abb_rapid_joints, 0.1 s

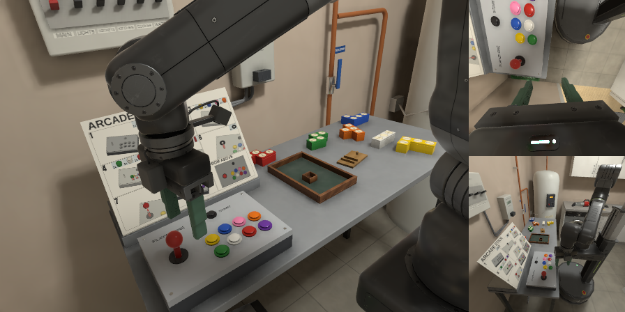R joints -64 26 91 0 63 143, 312 373 1030, 1 0 -100, -98 -20 -1, 59. Torso joints 468. Base. Camera -24 470 1305, 77 -45 -46, -54 -84 -9
MoveAbsJ [-64.3,25.9,90.7,-0.3,62.9,143.0], vmax, fine, tool0;
g_MoveTo 59.5;
Set_torso [467.9];
Set_base [0.0,0.0,0.0];

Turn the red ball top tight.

MoveAbsJ [-64.5,25.7,90.7,0.0,63.2,143.1], vmax, fine, tool0;
Set_base [0.0,0.1,0.0];
